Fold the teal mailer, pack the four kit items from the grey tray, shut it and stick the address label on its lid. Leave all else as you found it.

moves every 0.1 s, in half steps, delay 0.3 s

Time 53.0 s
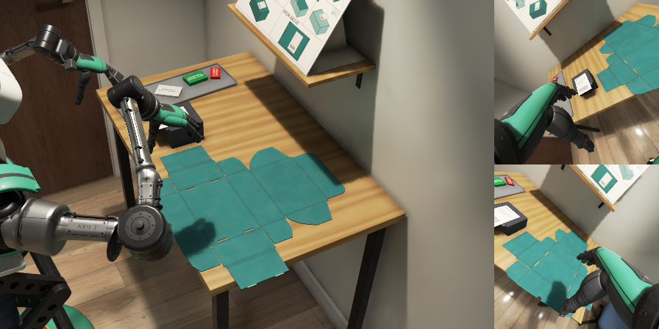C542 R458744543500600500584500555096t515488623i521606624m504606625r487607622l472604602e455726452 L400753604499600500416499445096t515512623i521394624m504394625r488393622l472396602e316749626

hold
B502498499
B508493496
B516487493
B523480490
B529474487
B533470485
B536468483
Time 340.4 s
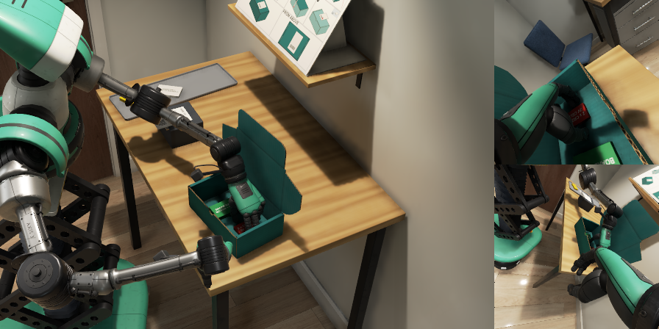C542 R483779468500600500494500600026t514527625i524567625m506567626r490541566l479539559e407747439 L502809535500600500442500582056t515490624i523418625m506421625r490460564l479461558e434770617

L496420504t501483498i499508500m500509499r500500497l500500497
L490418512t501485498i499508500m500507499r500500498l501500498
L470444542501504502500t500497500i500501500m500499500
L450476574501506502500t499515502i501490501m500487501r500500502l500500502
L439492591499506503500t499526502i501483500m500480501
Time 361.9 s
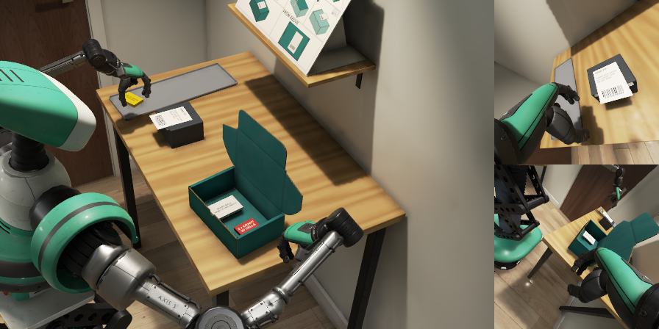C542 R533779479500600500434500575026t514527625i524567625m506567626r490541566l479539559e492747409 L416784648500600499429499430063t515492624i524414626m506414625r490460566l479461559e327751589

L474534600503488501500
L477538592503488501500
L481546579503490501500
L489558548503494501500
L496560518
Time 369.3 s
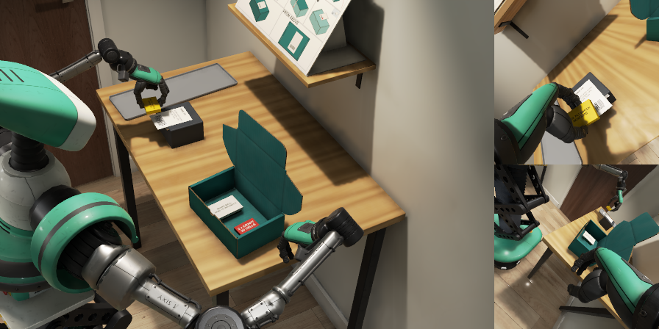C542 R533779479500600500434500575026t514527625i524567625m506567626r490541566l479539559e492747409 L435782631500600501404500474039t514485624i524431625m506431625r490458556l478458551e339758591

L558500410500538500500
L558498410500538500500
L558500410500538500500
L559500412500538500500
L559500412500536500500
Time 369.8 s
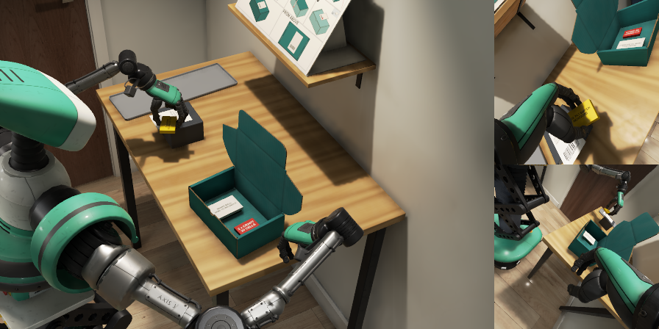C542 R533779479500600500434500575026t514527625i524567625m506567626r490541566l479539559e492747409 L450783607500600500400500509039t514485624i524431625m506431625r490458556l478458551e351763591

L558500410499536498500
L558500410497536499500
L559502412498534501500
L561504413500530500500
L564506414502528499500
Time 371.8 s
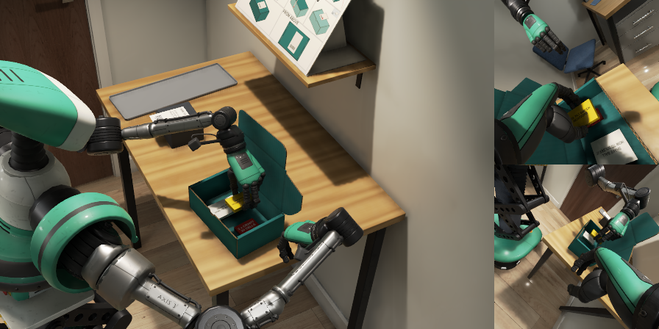C542 R533779479500600500434500575026t514527625i524567625m506567626r490541566l479539559e492747409 L502787537500600500442500582039t514485624i524431625m506431625r490458556l478458551e410759566

L513554495e502502495
L508540498e498500501
L503532501t503481497r500499500e496502502
L498530501499500498500e495508498
L500524500
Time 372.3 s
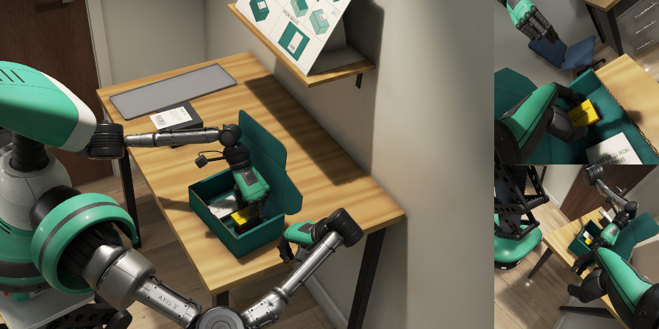C542 R533779479500600500434500575026t514527625i524567625m506567626r490541566l479539559e492747409 L505801535500600500442500582039t514485624i524431625m506431625r490458556l478458551e412761563

L500514500
Lt501487498i499506499m500506498
Lt500497500i500501500m500501500
Lt500501500i500499500m500499500
Lt500501500i500499500m500499500
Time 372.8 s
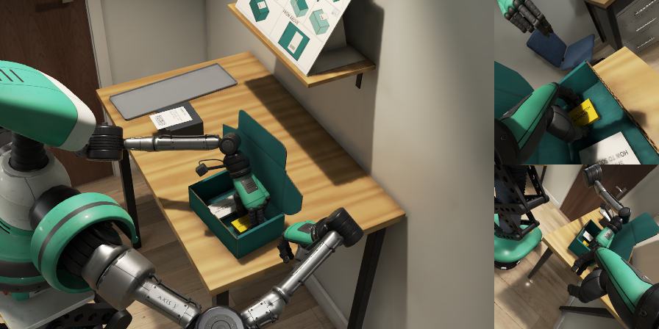C542 R533779479500600500434500575026t514527625i524567625m506567626r490541566l479539559e492747409 L505807535501600499442501582040t516485624i524430625m506431625r490457556l478458551e411762562

Lt500502500i500498500m500498500
Lt500502500i500498500m500497500
Lt500505500i500492500m500492500r500501502l500501501
Lt500502500i500492500m500492500r500502504l500502504
Lt500499500r500501503l500501503
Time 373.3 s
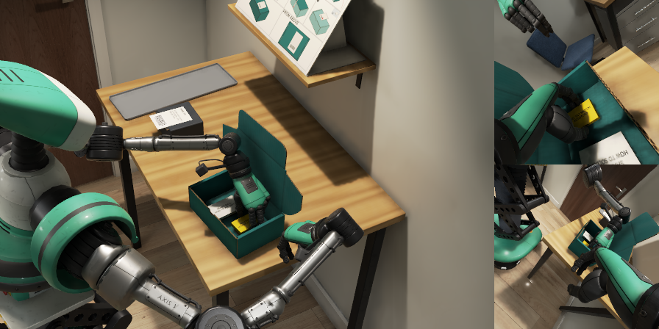C542 R533779479500600500434500575026t514527625i524567625m506567626r490541566l479539559e492747409 L505806535501600500442501582045t515488624i524428626m506428626r490457556l478458551e411762562

Lt500496500m500496500r500501506l501501505
L500492500
L499476498m500498499r500501505l501501504
L497458499r500500502l500500502
L496448502r500500502l500500502
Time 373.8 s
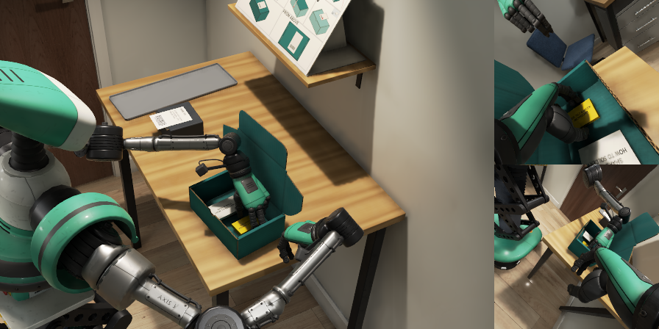C542 R533779479500600500434500575026t514527625i524567625m506567626r490541566l479539559e492747409 L505806536501600500442501582053t515488624i524420626m506419626r490459563l479461557e411762563

L495442503
L491434504m500501501
R499498503500504500500 L479436517500494500500t500496500i500504500m500503501
R499496507501518502500 L457454544498482501500t500490500i500510500m500509500
R499494512499532503500 L440470568496472502500t500488500i500512500m500513500
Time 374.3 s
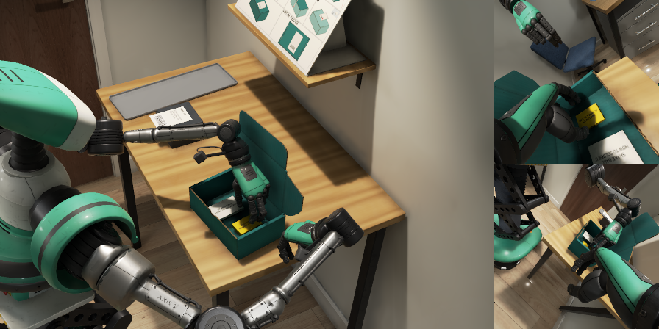C542 R533779479500600500434500575026t514527625i524567625m506567626r490541566l479539559e492747409 L504792536501600500442501582053t515487624i524420626m506418625r490460566l479461560e411758566

R500492513499538503500 L430478580496468502500t500498500i499502500m500502500
R500492513499538503500 L431478582496466502500t500493499i499504499m500504499r500500499l500500499e420512558
R500494513500538504500 L432480579496466502500t499498500i500503500m500504500r499500500l501500500
R500494513502538504500 L434480578495466503500t500496500
R502494513501538502500 L439480578495466503500t500497500i500502500m500502500
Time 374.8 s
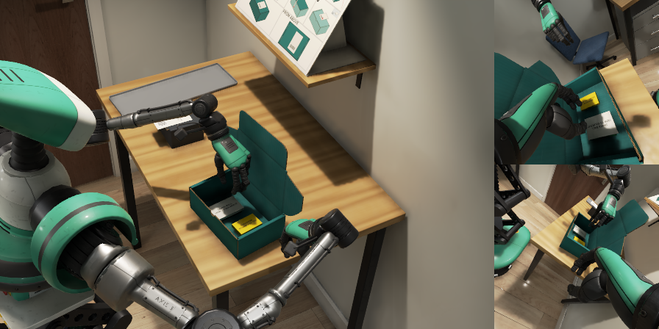C542 R533778482498600500456499590026t514527625i524567625m506567626r490541566l479539559e490744405 L489783553501600498424502565034t515478624i523429626m507427625r490460566l479461560e394761580

R501494511499534503500 L449482568497470504500t500499500i500500499
R499496507 L472490539499484503500r501500500
R499500503502506499500 L492496511i500499500
Lm500501500
R502500499500500500500
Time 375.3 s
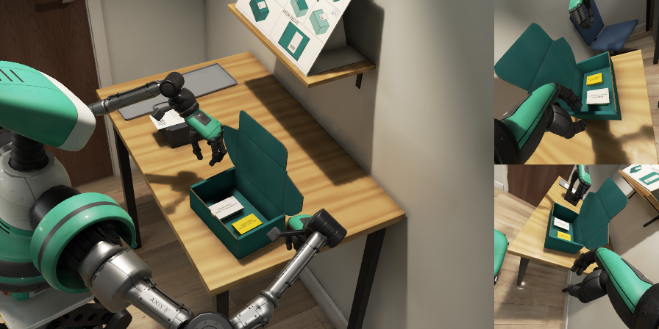C542 R533777485495600501483498599026t514527625i524567625m506567626r490541566l479539559e488740400 L475779570501600495410503543026t515474624i524433625m506432625r490460566l479461560e378762588

hold
hold
hold
hold
R502498499
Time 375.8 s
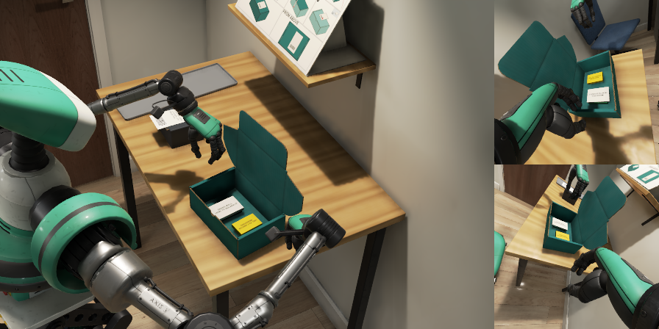C542 R533777485495600501484498599026t514527625i524567625m506567626r490541566l479539559e487740400 L476778570500600495410502543026t515474624i524432625m506433625r491460566l479461560e378762588

hold
L500500500
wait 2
R500496504501516502500 L497496508498484501500
R501494511499532503500 L494492519496470500500
R498494514499538503500 L492490524497464499500
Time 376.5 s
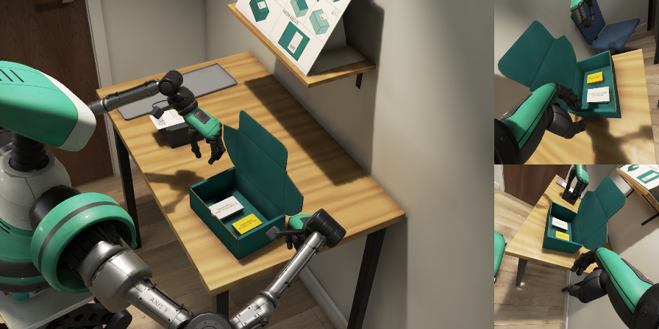C542 R533777485496600501484498599026t514527625i524567625m506567626r490541566l479539559e488740400 L476779570500600495410502543026t515474624i524432625m506433625r491460566l479461560e378762588

R498494514499538503500 L492490524498462501500
R500494513502538504500 L494492523496462502500
R502494513502538504500 L496492522496464502500
R500494513499536503500 L496492524496464502500
R500494513499536503500 L496490524496464502500
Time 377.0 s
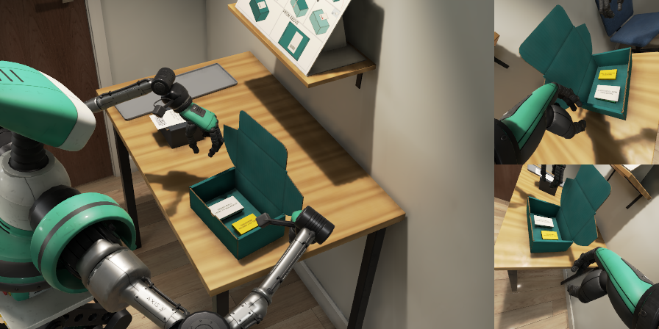C542 R533775489493600503520498598026t514527625i524567625m506567626r490541566l479539559e485735396 L474776576501600492400502510026t515474624i524432625m506433625r491460566l479461560e373762589

R500494513499538503500 L496490524497464499500
R500494513502538504500 L496490524497464499500
R500492513505536506500 L494492523492466497500
R502492513509534509500 L494492519485470492500
R503494514515530512500 L494494519482474487500e471508501
